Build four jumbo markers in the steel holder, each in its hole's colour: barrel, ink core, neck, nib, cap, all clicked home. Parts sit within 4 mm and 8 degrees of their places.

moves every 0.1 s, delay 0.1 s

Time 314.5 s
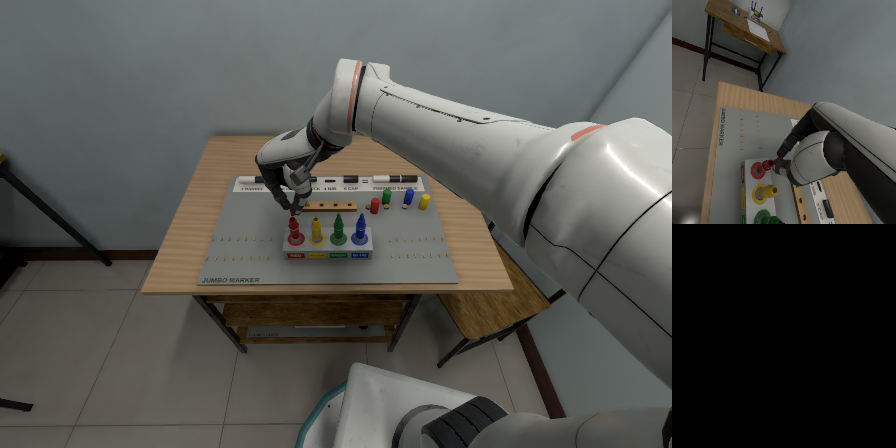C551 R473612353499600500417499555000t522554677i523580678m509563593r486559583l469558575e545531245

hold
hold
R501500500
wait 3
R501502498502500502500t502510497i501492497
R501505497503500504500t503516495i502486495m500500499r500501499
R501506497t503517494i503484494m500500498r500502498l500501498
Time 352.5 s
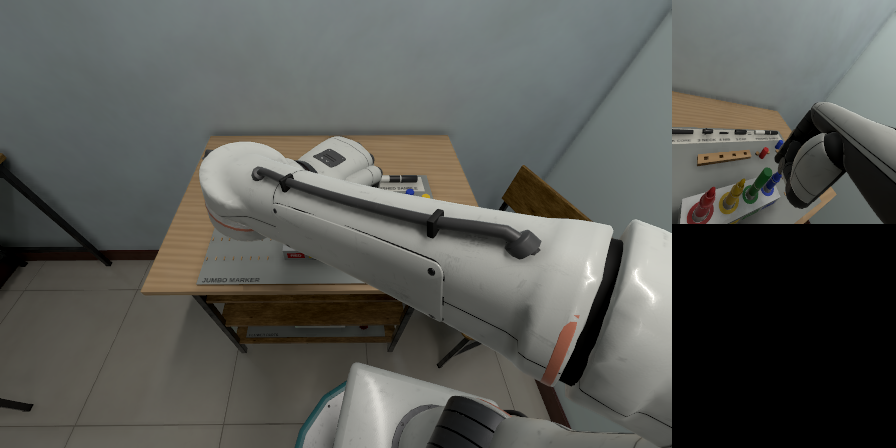C551 R498603351511594532562468572000t530562614i525567677m509562606r486557594l468555585e554531241

hold
hold
R501499499i499502501
hold
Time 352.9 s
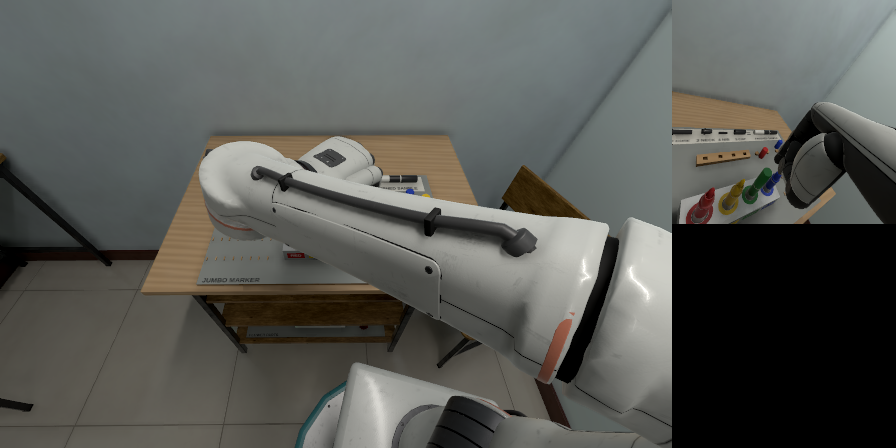C551 R499603351512594532563468571000t529562614i525565676m509562606r486557594l468555585e553531241

hold
R500495500i500501500
R500490500
R501485500
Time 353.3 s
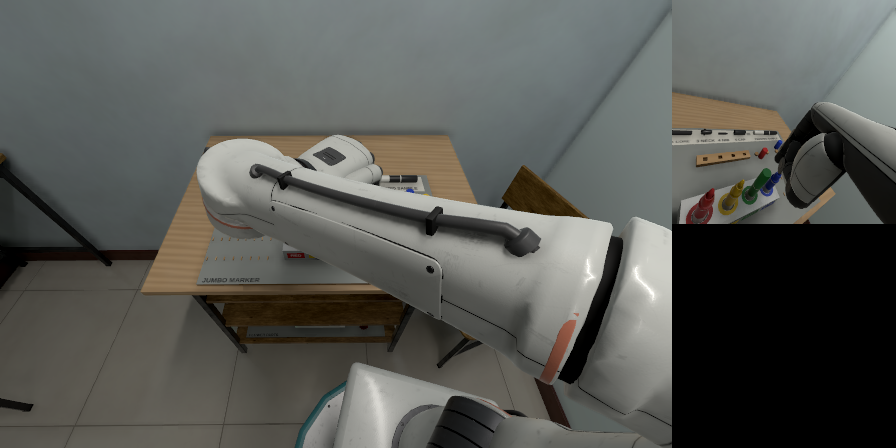C551 R498602351512594532563468571000t530562614i525567676m509562606r486557594l468555585e553531241

R501484500i500499500
R501487499
R501492499i500500501
hold
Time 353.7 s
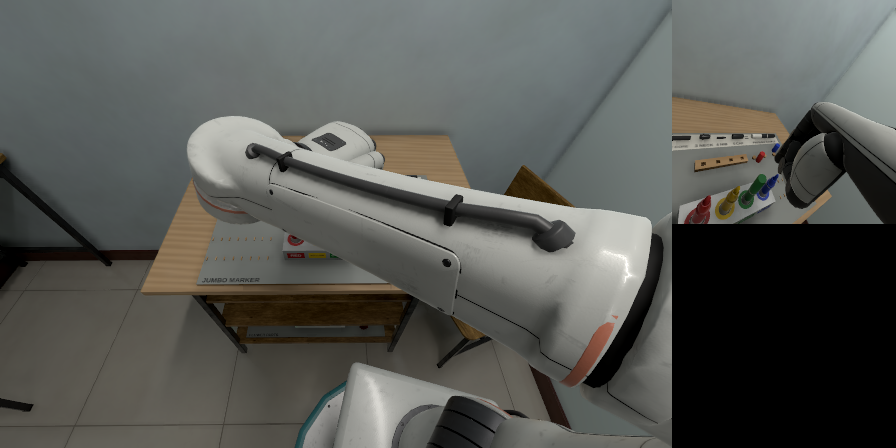C551 R498596351512594532563468571000t530562614i525567676m509562606r486557594l468555585e554532240

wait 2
R501500500
Ri499503501
Rt500501506i499514504m500500506
Rt498489541i499534507m499504529
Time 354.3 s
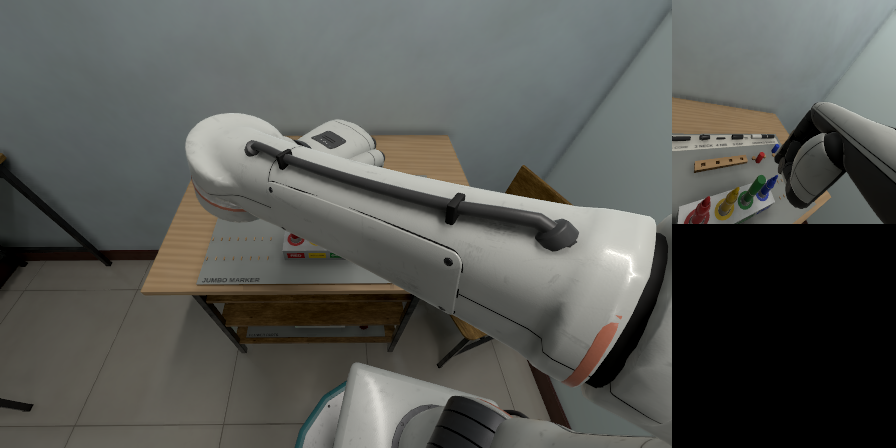C551 R498596351512594532563468571000t530562614i525566676m509562606r486557594l468555585e555532240

Rt494456561i505564503m498535559l501500500
Rt493431551i508566497m499567561l501501500
Rt494434522m501579540l502501500
Rt498463501i506521495m502546514
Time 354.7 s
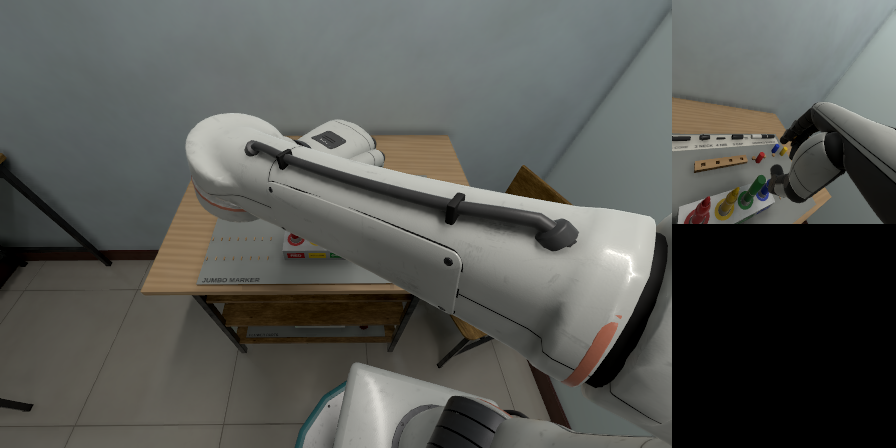C551 R498596351512594532563468571065t524524675i528627682m506593665r486557594l469555585e554532240

Rt499486497m502526501
Rt500494498
Rt500497499
Rt500498500
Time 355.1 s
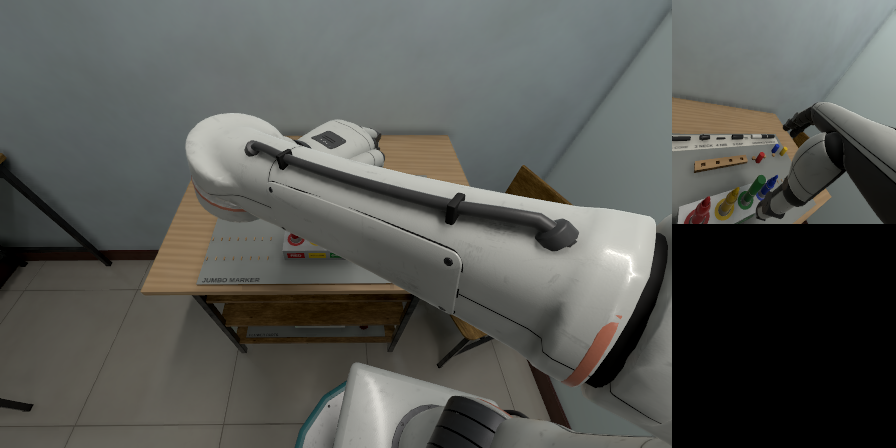C551 R498596351512594532563468571136t522487676i534648677m509645678r486557594l470556585e554532240

hold
hold
hold
R503494502t500504501i500493501m500495500
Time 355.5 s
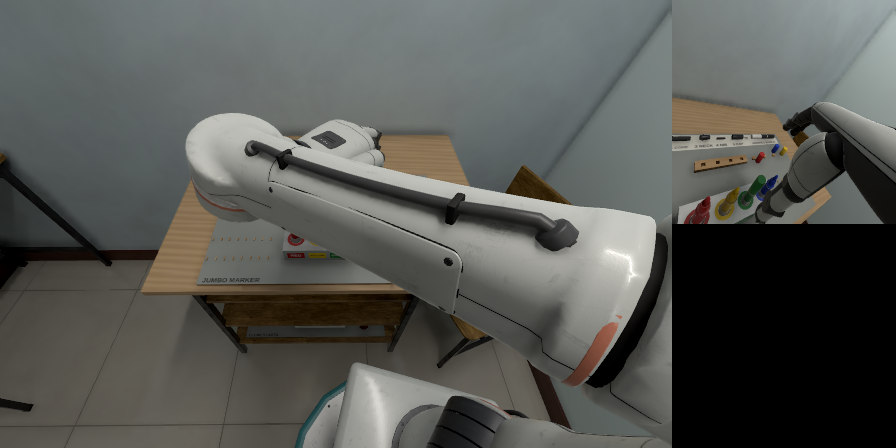C551 R498596351512594532563468571136t521484675i534648677m509649678r486557594l470556585e555532240

R507490505t500509501i500487501m500490500
R516494512499501500500t500511501i500486501m500487500
R526502520498503499500t500513500i500488500m500487500
R533511528496506498500t500512500i500488500m500487500
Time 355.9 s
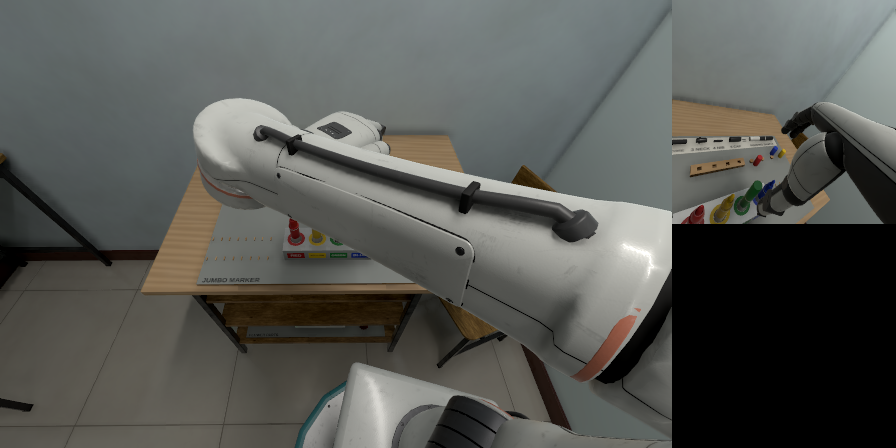C551 R502593354512594531563469571123t522493676i534636678m509639678r486557594l470556585e554532239

R536519532494508497500t500513500i500489500m500488500
R537523533494509497500t500514500i500488500m500488500
R536525532494509498500t500513500i500488500m500488500
R537527531494509500500t500511500i500488500m500488500
